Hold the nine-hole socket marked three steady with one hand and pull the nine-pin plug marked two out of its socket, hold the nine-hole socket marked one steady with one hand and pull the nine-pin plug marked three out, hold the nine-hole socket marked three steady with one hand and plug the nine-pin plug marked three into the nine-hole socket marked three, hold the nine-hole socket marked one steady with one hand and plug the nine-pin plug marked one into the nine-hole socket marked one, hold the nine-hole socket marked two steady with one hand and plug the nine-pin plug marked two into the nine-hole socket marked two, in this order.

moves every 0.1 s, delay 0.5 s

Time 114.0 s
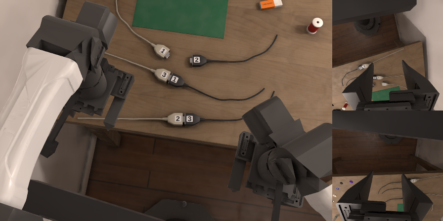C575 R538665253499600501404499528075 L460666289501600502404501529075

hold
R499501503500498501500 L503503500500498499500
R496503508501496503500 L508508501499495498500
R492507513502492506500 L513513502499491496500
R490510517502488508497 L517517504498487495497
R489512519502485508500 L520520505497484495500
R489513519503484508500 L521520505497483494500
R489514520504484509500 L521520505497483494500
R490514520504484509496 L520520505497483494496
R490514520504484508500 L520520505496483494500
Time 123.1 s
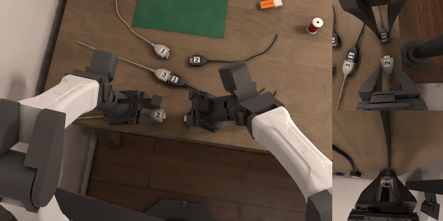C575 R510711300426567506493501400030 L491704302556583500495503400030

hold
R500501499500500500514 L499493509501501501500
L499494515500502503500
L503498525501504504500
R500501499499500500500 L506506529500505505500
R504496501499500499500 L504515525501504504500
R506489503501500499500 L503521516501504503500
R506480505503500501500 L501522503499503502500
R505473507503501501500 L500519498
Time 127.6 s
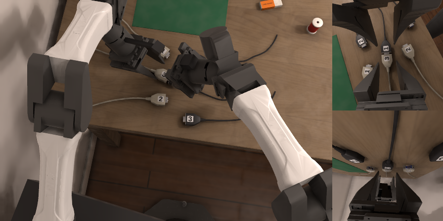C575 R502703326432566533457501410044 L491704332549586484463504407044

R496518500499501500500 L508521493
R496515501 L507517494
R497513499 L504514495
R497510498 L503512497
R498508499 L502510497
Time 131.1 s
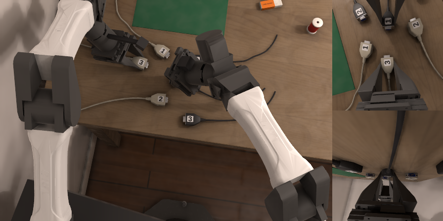C575 R502710328434567533455500411030 L477710341542591494471507405031

R499517494497500498500
R499518494
hold
hold
R500500500500500500500
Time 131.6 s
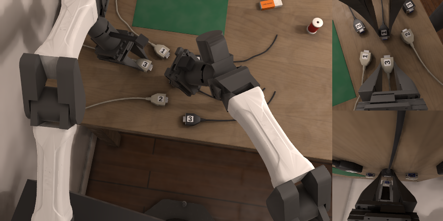C575 R500709328433566533456501410030 L482707337547587484463503407030

hold
hold
hold
R499501500500500500514
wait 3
R501498499499500499500
R506491498
R509483497501499500500
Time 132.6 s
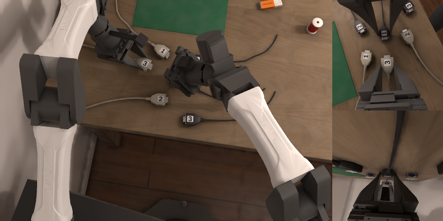C575 R500709328433566534456501410043 L482706337547587484463503407030

R510476493501497500500
R510469489503494501500
R510469484504490502500
R511476475505485503500
R512482468505482504500
R514490462504481504500
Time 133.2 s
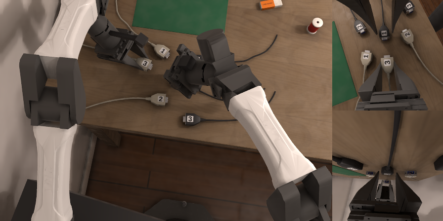C575 R502708327433567533456500410044 L482706337547587484463503407030

R514495461503482503500
R513499466503484503500
R509498476502489503500
R506496485501494502500
R504494492501496501500
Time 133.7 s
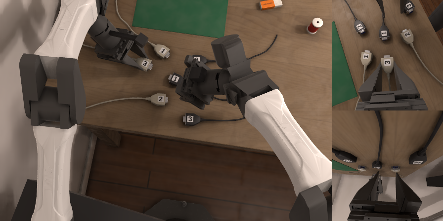C575 R507702316427565521474501404044 L482706337547587484463503407030

R503493495
hold
hold
hold
R497505497499500500500
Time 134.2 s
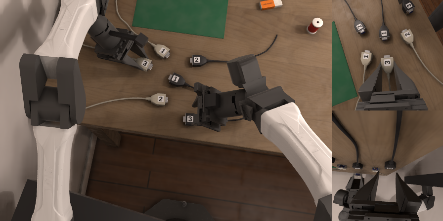C575 R513704302422563505495501400044 L482706337547587484463503407030

R493516495497500499500
R493521498
R493523498
R494521498
R496518497
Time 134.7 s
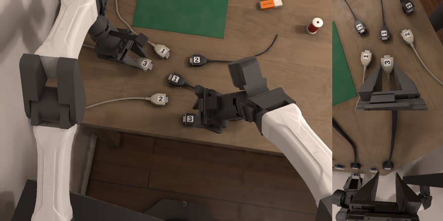C575 R513705300422563503497501400044 L482706337547587484463503407030

R498515497
hold
hold
R500510498498501499460
R500510498498501499460
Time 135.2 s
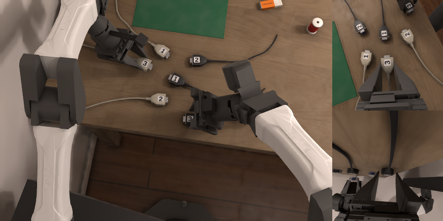C575 R510710300422563502497500400044 L482706337547587484463503407030

R500510497498501499460
R500511497498501499490
R500511497498500499490
R500511497499500499490
hold
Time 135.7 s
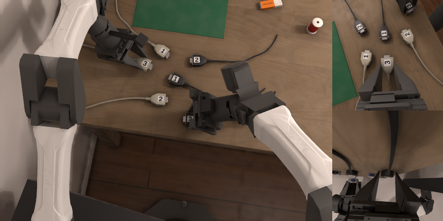C575 R510711300422563502497500400031 L482706337547587484463503407030

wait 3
R499498499502502498500 L500497500503502497500
R497486501505505497500 L500492502507503495500
R496478502509508495500 L500489500510505493500
R493471505513511494500 L498486499512506492500
R489469508516512494500 L497482498515507490500
R485470509517513495500 L497481497516508489500
R483477508517513495500 L497482495515508489500
R484485506516514494500 L498484492515508490500
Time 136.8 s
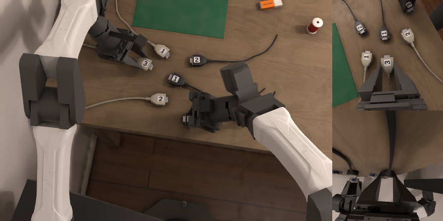C575 R510710300423563505495501400030 L482706338548586485462506408030

R485498503514513493500 L498486490514508490500
R485506502513513493500 L497486490514508490500
R483500505514513494500 L496486491514508490500
R480496508515513495500 L495485490515508490500
R481499506514513494500 L496484490515508490500
